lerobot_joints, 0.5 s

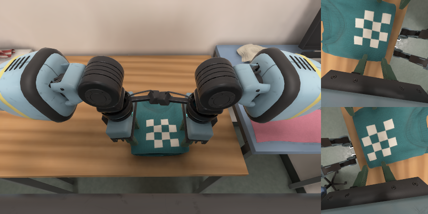R joints 104 33 -85 124 81 -86 1, 378 -69 106, 0 15 -99, 100 0 0, 40. L joints 103 33 -83 124 81 -87 -1, 383 74 105, 0 -14 -99, -100 0 0, 40. Torso joints 415. Base. Head 0 54. Camera 183 0 512, 59 0 -81, 0 -100 0
{"right_j1.pos": 104.4, "right_j2.pos": 32.7, "right_j3.pos": -84.6, "right_j4.pos": 124.3, "right_j5.pos": 81.3, "right_j6.pos": -86.1, "right_j7.pos": 1.0, "right_grip.pos": 36, "left_j1.pos": 103.3, "left_j2.pos": 33.1, "left_j3.pos": -83.4, "left_j4.pos": 123.5, "left_j5.pos": 81.1, "left_j6.pos": -87.4, "left_j7.pos": -0.8, "left_grip.pos": 37, "t1.pos": 414.7, "forward.pos": 0.0, "left.pos": 0.0, "turn_left.pos": 0.0, "pan.pos": -0.1, "tilt.pos": 54.0}

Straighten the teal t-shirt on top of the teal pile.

{"right_j1.pos": 106.6, "right_j2.pos": 37.2, "right_j3.pos": -81.6, "right_j4.pos": 123.0, "right_j5.pos": 86.2, "right_j6.pos": -87.8, "right_j7.pos": -4.9, "right_grip.pos": 44, "left_j1.pos": 105.6, "left_j2.pos": 37.3, "left_j3.pos": -80.3, "left_j4.pos": 122.0, "left_j5.pos": 85.8, "left_j6.pos": -89.2, "left_j7.pos": -6.4, "left_grip.pos": 43, "t1.pos": 414.8, "forward.pos": 0.0, "left.pos": 0.0, "turn_left.pos": 0.0, "pan.pos": -0.1, "tilt.pos": 54.0}
